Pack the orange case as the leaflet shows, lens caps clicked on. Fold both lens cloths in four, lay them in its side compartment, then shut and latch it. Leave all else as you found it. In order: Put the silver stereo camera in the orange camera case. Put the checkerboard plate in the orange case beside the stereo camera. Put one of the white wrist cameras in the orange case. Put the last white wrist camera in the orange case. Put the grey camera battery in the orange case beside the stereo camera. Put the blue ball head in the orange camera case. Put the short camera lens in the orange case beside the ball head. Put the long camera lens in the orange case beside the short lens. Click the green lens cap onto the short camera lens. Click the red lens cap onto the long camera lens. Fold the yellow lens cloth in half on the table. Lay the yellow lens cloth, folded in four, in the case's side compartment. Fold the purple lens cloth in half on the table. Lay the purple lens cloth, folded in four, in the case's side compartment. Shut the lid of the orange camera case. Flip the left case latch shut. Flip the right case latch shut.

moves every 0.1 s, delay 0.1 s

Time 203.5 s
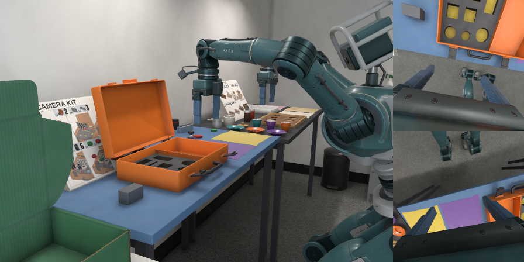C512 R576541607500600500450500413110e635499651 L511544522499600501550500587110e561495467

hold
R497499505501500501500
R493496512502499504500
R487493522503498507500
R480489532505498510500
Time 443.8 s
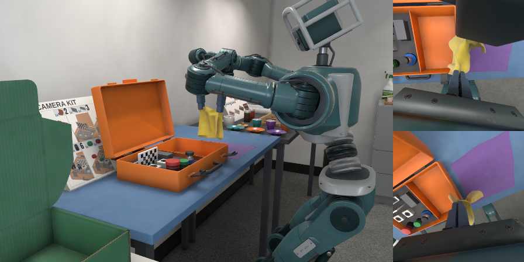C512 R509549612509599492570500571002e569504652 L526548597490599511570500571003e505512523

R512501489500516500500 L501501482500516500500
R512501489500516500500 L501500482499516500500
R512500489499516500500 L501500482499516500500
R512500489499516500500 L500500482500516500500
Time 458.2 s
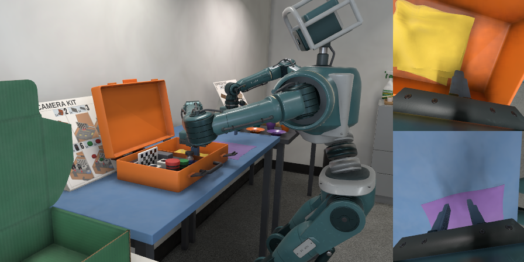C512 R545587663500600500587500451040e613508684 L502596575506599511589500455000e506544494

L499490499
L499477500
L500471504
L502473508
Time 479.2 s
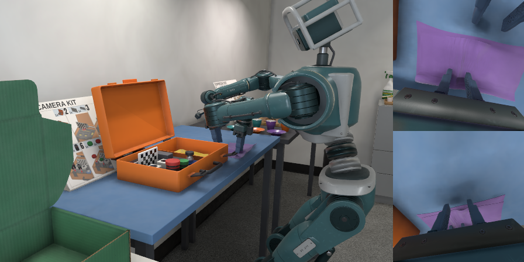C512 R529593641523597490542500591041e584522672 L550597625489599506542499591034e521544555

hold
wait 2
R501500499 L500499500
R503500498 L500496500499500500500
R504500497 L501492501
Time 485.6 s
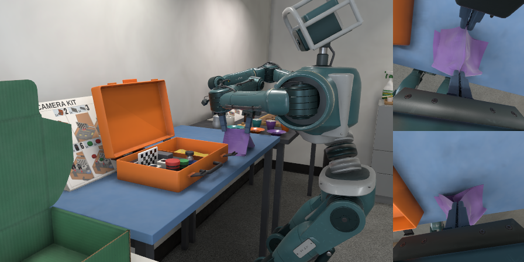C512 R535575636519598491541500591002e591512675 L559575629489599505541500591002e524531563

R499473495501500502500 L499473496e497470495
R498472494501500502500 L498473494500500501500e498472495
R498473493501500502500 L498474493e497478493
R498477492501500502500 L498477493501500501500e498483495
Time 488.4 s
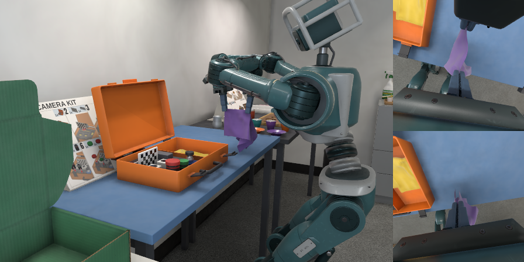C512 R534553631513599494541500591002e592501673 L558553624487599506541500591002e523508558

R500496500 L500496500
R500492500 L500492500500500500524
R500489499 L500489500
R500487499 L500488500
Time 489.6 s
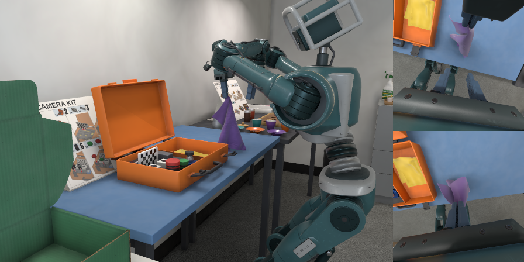C512 R535539632512599495538500592002e593495671 L560537621486599508545500590040e526495555

R504482505502489504500 L501495485503513505500
R505484505502489504500 L501496485503513505500
R504488505501489504500 L499497486503513505500
R504490505500489505500 L497498488503513505520
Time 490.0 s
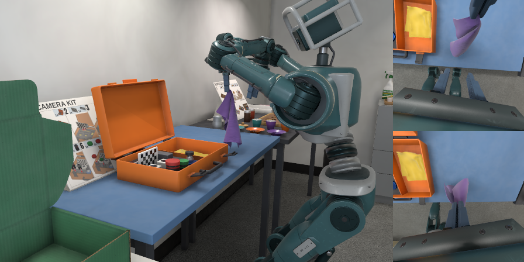C512 R536532634507600499523500597002e596493671 L560535615481597515560499580040e522493550

R505492505500489505500 L495499490505513504500
R505493504500489505500 L493500491506513503500
R504494504499489505500 L492502491506512503500
R504494505499489505500 L492502491507512504500
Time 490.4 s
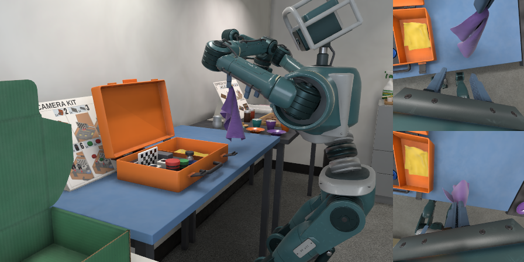C512 R538528636499600499506501600002e601493674 L558535610478594527575499566060e517494542

R505495504499489506500 L492502492507512504500
R506495503499489506500 L492503492507512503500
R506495504500489505500 L492504492507513503500
R505496504500489505500 L491505493507513504500
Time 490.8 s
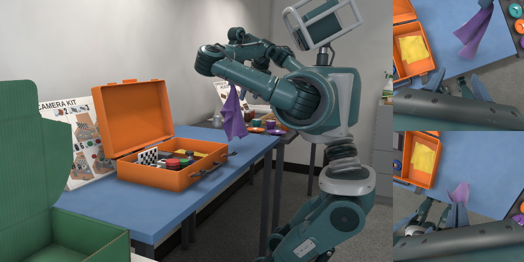C512 R541525638490599497488502599002e606495677 L555536606480589541586497550060e511498533

R505497503499489505500 L491505494507512504500
R505497503499489505500 L492504494507512503500
R505497503499489505500 L493504495506512503500
R505498502499489506500 L494505497507512503500
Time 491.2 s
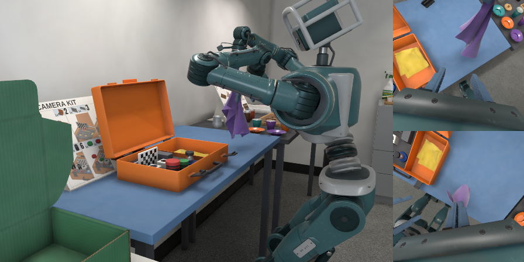C512 R543524639483598494472501596002e611497680 L551538603484583554595498532060e506505522

R505499502499489506500 L494505499507512503500e493516476
R505499502498490505500 L494505499507512502500e495516475
R505500501497490504500e513505504 L495504500508512500500
R504500501496489504500 L495504501509511499500
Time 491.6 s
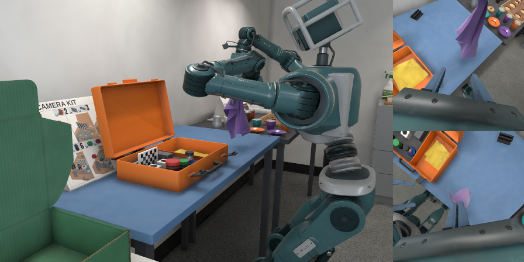C512 R545523640476596488456500590002e616501683 L548540602492576565599500513060e503513511

R504499500496489505500 L494504502509511498500
R505500501496490505500 L494505502508512498500
R505500501496489504500 L493505503509512498500
R504500500495489504500 L492505504509511498500
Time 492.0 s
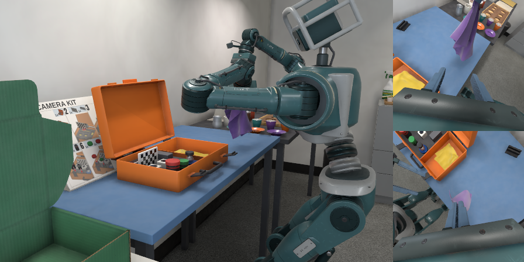C512 R547523641472594478442501581002e622504685 L546542603506567574600497495060e503523501

R504499500495490505500 L491506504509511498500
R505499500496490505500 L492506504509512498500
R505499500496489504500 L491505504509512498500
R504500500496489504500 L490505505509512498500
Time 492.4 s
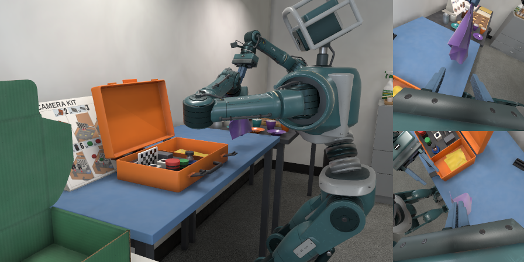C512 R549523641470590467429502571002e626508686 L542544605522555580597496477060e504533492

R504500500496489505500 L490506506509512498500
R504500499496490505500 L490506506509511499500
R504500499496491504500 L491505505508510499500
R503500499497492503500 L493505504506508499500
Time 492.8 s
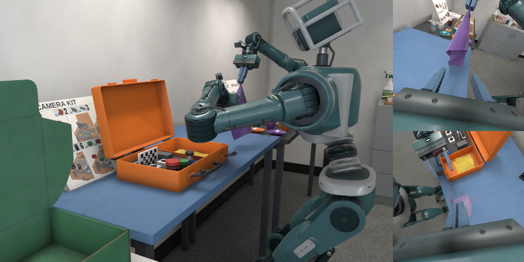C512 R551522640470585457418501558002e629512687 L537547607538543582591498459060e506542490

R502499500498495502500 L495504504505506499500
R502500500499497501500 L497502503503504500500
L499501501
R500500500500499500500
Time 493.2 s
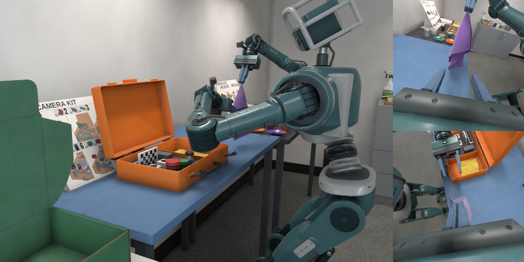C512 R552522640471583451414500550002e630513687 L535548609546537581587500450060e507548491

L500500500501500500500
hold
hold
hold
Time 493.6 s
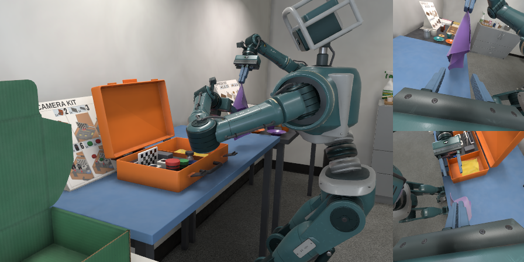C512 R552522640472583451413500550002e630513687 L535549609546536581587500450060e508549491

hold
hold
hold
hold
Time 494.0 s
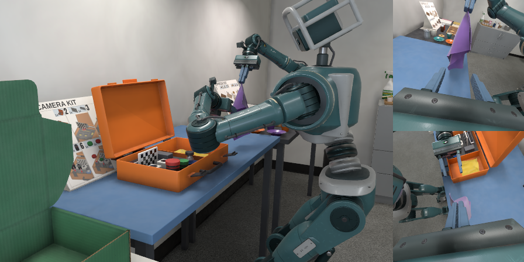C512 R552522640472583451413500550002e630513687 L535549609546536581587500450060e508549491

hold
hold
hold
hold
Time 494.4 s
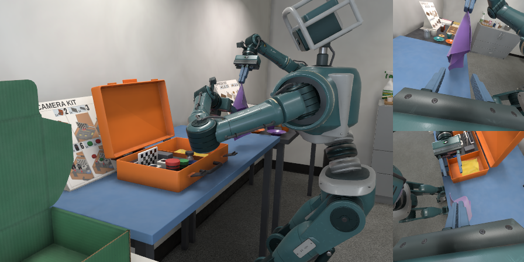C512 R552522640472583451413500550002e630513687 L535549609546536581587500450060e508549491

hold
hold
hold
hold
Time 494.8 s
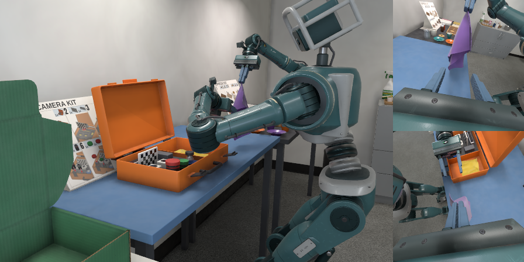C512 R552522640472583451413500550002e630513687 L535549609546536581587500450060e508549491

hold
hold
hold
hold
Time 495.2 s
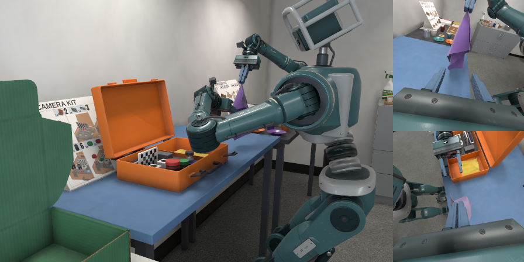C512 R552522640472583451413500550002e630513687 L535549609546536581587500450060e508549491

L503498503499500500495
L507495507
L512492511499500501500
L516489515498500501495e493486518
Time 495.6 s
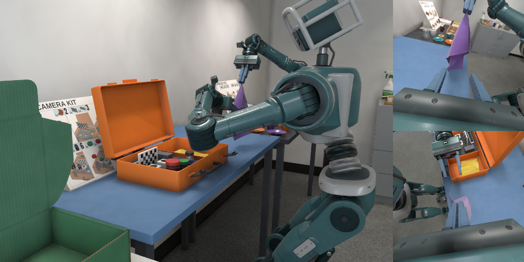C512 R552522640472583451413500550002e630513687 L537547611546537581587500450055e507548493

L519487517498500501500e493484523
L519487518498500501495e494485524
L517489516e496486523
L513491513499500501495
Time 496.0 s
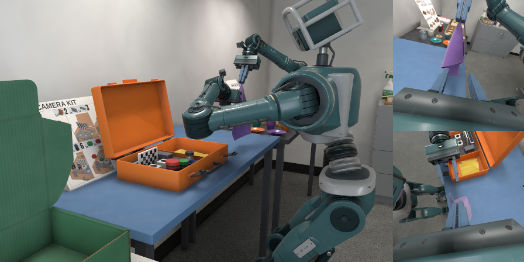C512 R552522640472583451413500550002e630513687 L545542618546540579587500450045e504542503

L509493508
L506496505499500500495
L503498503
L501499501500500500495
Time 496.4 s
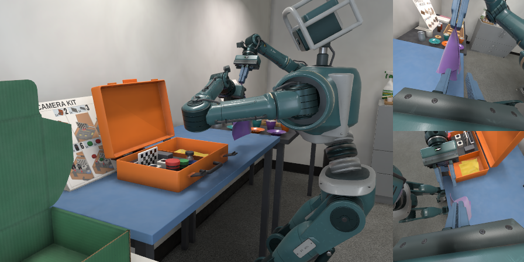C512 R552522640472583451413500550002e630513687 L549539622546541579587500450035e503538509

hold
L500500500500500500495
hold
L500500500500500500495
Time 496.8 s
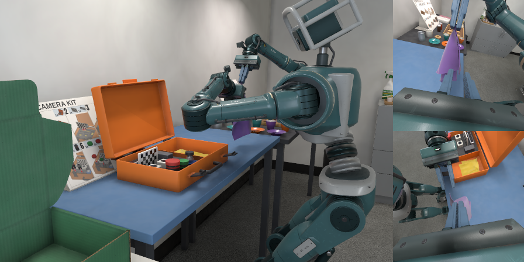C512 R552522640472583451413500550002e630513687 L549539622546541579587500450025e503538509

hold
hold
L502502504
L505505509
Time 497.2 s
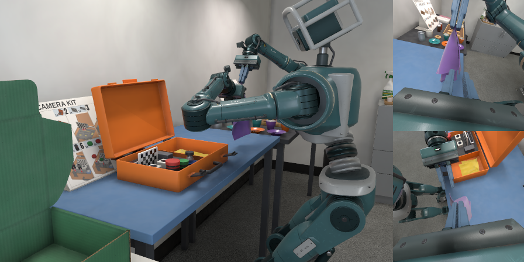C512 R552522640472583451413500550002e630513687 L549539622546541579587500450020e503538509

L507506511
L506506510501499500497
L506506510501500500497
L506505509500500500500
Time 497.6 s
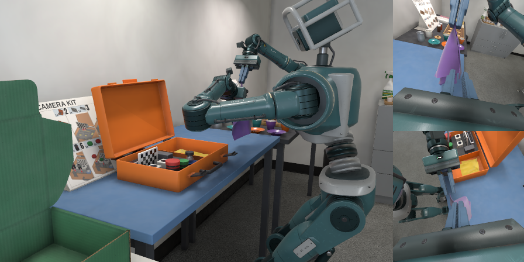C512 R552522640472583451413500550002e630513687 L552542627545541579587500450017e503539514

L504503506
hold
hold
L499500500500500500495
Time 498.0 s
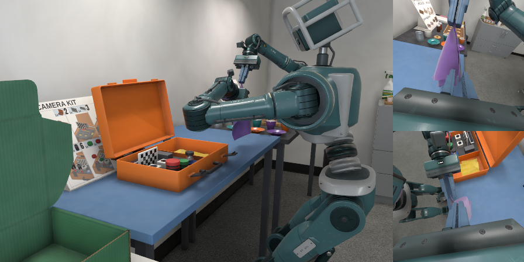C512 R552522640472583451413500550002e630513687 L553543629545541579587500450017e504539517

hold
L500500500500500500497
hold
L500500500500500500497
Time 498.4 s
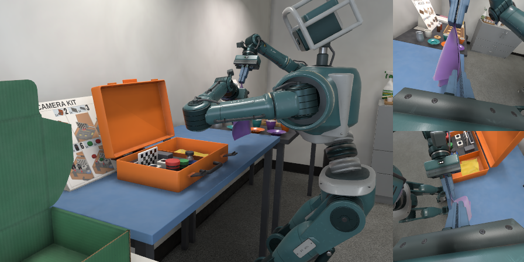C512 R552522640472583451413500550002e630513687 L553543629545541579587500450008e504539517

hold
L500500500500500500497
hold
hold
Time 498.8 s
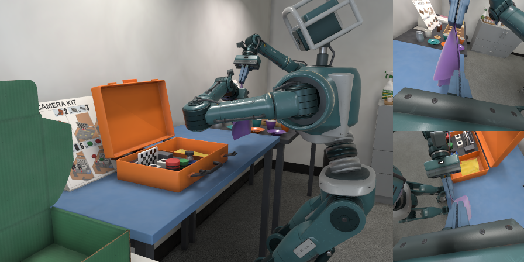C512 R552522640472583451413500550002e630513687 L553543629545541579587500450002e504539517

L500500500500500500505
hold
hold
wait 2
L496496497495500503500
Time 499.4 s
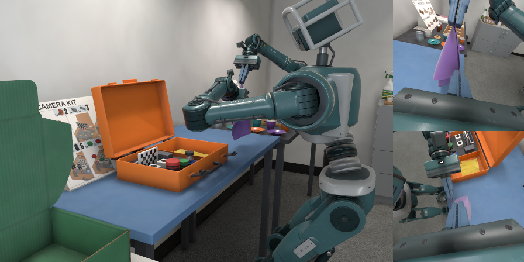C512 R552522640472583451413500550002e630513687 L553543629545541579587500450002e504539517

L491492493489500507500
L489489492487500508500
L490488492487501507500
L490487492487501508500
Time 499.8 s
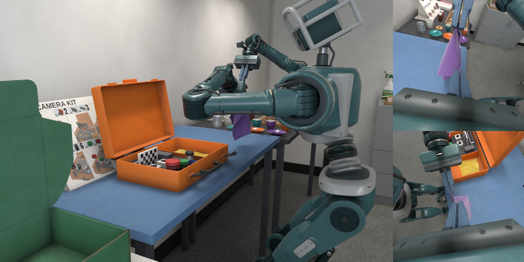C512 R552522640472583451413500550002e630513687 L549539626541557572587500450002e503531518

L489487492487500508500
L489486492487499508500e504467509
L490484493487500508500
L492483495486500508500
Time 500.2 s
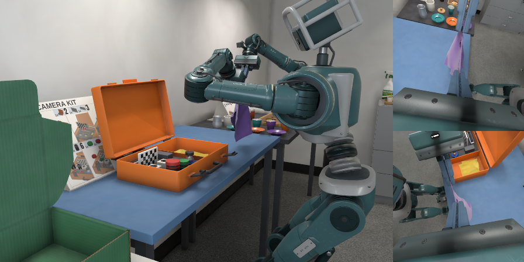C512 R552522640472583451413500550002e630513687 L544533623533574558587501450002e504517522

R501500501500500500528 L493482497487500508500
L494480497487500508500
L495480497488500507500
L498487499493500504500
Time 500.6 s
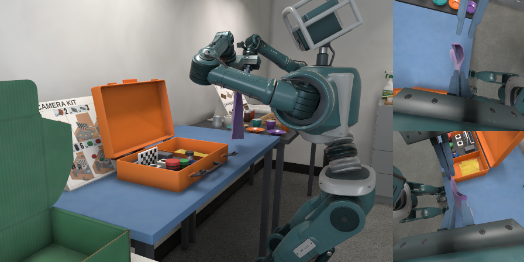C512 R552522640472582451413500550019e630513687 L542524621524588541587500450002e508504529

R500500501500500500526 L499496500
R502497505 L499498499499500500500
R506495510498500501500 L499497499
R510494516496500502500 L500494499499500501500
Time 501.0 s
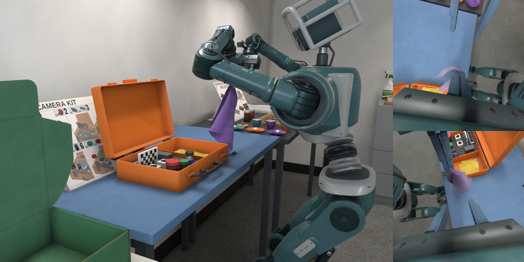C512 R553521642472582451413500550050e631513687 L541522620522590537587500450002e511500532

R512497520495500503500 L500492498498500502500
R511505519494500504500 L500491498497500502500
R510516516492500505500 L499490498497500502500
R509526514491500505500 L499490498497500502500
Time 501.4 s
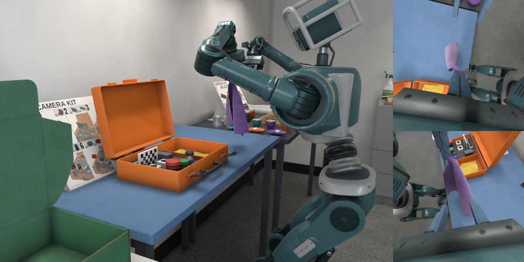C512 R558522650467576444413499550050e639517688 L541518620519592534587500450002e512497534

R507533512491500505500 L499490498497500501500
R505535508491500505500 L499490498498500501500
R503535504491500505500 L499490499498500501500e506489502
R501533501491500506500 L499490499498500501500
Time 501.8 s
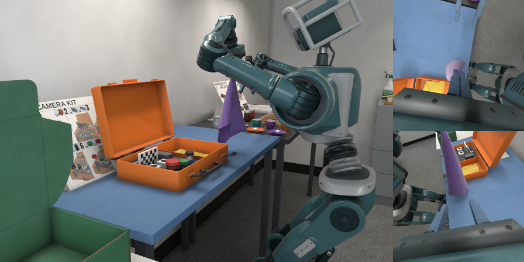C512 R560536654462564433413500550050e651523686 L541514619518594530587500450002e514494535

R500531499491501506500 L500490499498500502500
R499531498491500505500 L500490500
R499530497492500505500 L500490500498500501500
R499527497493500504500 L499491499
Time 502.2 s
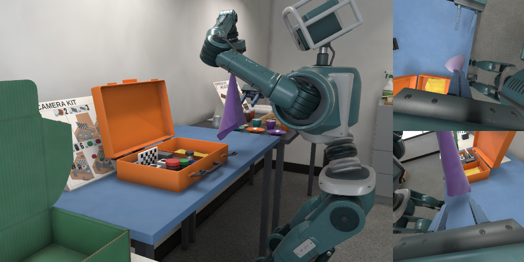C512 R560550654457550425413500550050e658526684 L540509618516595528587500450002e517490536

R499523497494500503500 L500493499499500501500
R499516497496500503500 L499495500
R499510498497500502500 L499497500499500500500
R500506499 L500498500
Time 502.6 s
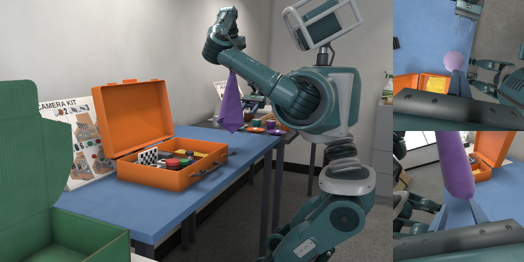C512 R560559652455542421413500550050e658527684 L540506618515595526587500450002e519488538

hold
hold
R500499500
hold
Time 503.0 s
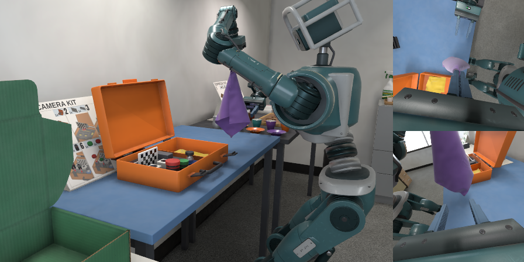C512 R560560652455541421413500550050e658528684 L540506618515596526587500450002e519488538

hold
hold
hold
hold
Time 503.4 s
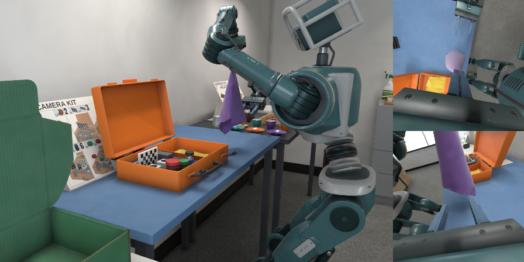C512 R560560652455541421413500550050e658528684 L540506618515595526587500450002e519488538

hold
hold
hold
hold
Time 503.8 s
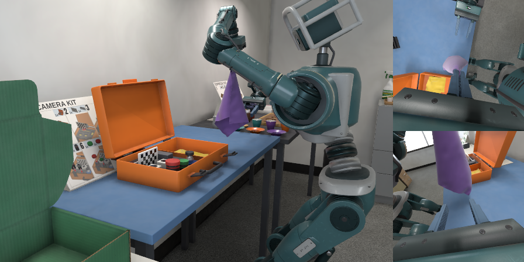C512 R560560652455541421413500550050e658528684 L540506618515595526587500450002e519488538

hold
hold
hold
hold
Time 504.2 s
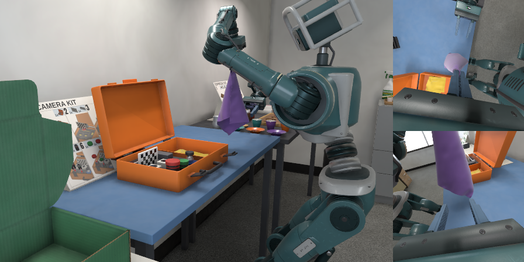C512 R560560652455541421413500550050e658528684 L540506618515595526587500450002e519488538

hold
hold
hold
hold
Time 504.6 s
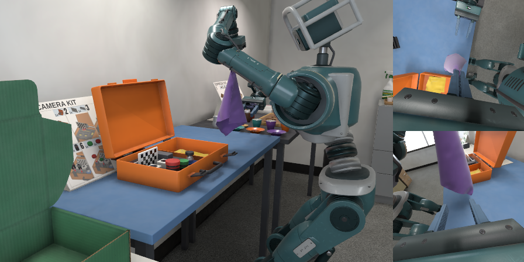C512 R560560652455541421413500550050e658528684 L540506618515595526587500450002e519488538

hold
hold
hold
hold
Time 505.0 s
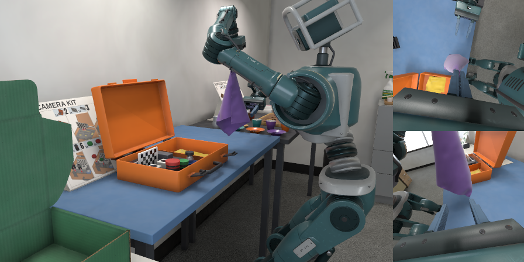C512 R560560652455541421413500550050e658528684 L540506618515595526587500450002e519488538

hold
hold
hold
hold
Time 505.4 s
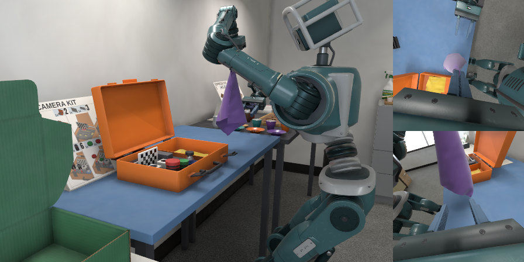C512 R560560652455541421413500550050e658528684 L540506618515595526587500450002e519488538

hold
hold
hold
hold
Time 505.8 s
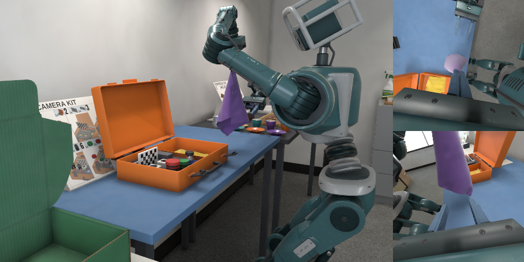C512 R560560652455541421413500550050e658528684 L540506618515595526587500450002e519488538

hold
hold
hold
hold
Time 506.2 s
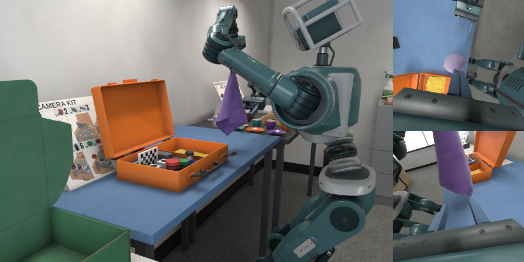C512 R560560652455541421413500550050e658528684 L540506618515595526587500450002e519488538

hold
hold
hold
hold
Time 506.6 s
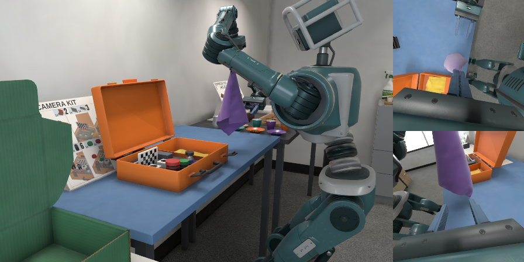C512 R560560652455541421413500550050e658528684 L540506618515595526587500450002e519488538

hold
hold
hold
hold
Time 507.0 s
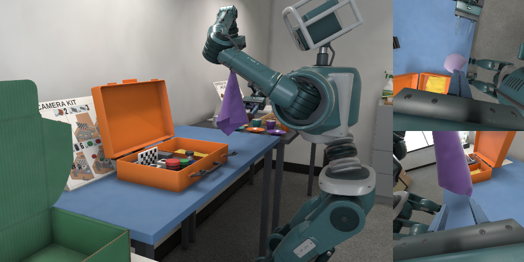C512 R560560652455541421413500550050e658528684 L540506618515595526587500450002e519488538

hold
hold
hold
L500500500500503501500
L500500500499507501500
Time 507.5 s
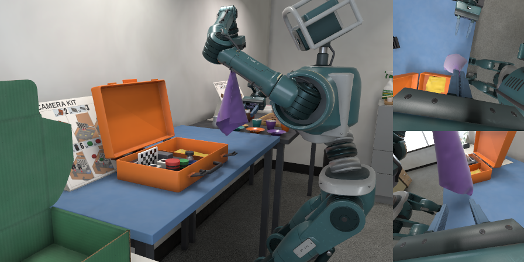C512 R560560652455541421413500550050e658528684 L540506618515595526587500450002e519488538

L500500501497511502500
L500500501497514503500
L500500501497516503500
L500500501496517503500
